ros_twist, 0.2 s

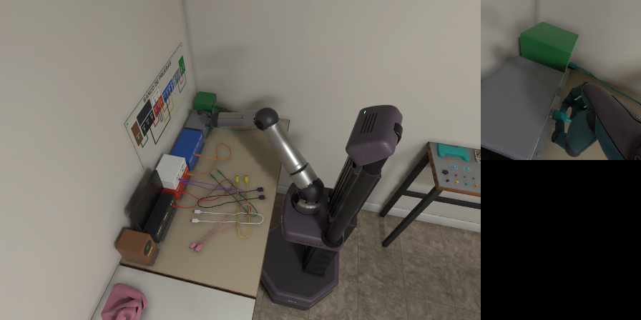R 637 -406 32, 37 -2 -93, -3 -100 1, 5, tips 17 33 106, 18 60 108, 6 45 64, -10 42 57, -22 42 52. Base. Camera 196 730 1220, 15 -61 -78, -97 -23 0

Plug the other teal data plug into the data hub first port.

twist: {linear: {x: 0.010, y: 0.002, z: 0.000}, angular: {x: -0.06, y: -0.01, z: -0.02}}
gripper: {position: 0.000}
thumb: {thumb_x: 0.005, thumb_y: 0.013, thumb_z: -0.012}
index: {index_x: 0.005, index_y: -0.010, index_z: -0.013}
middle: {middle_x: 0.000, middle_y: 0.000, middle_z: -0.005}
ring: {ring_x: 0.000, ring_y: 0.005, ring_z: -0.003}
little: {little_x: 0.000, little_y: 0.000, little_z: 0.000}
cmd_vel: {linear: {x: 0.000, y: 0.000}, angular: {z: 0.00}}
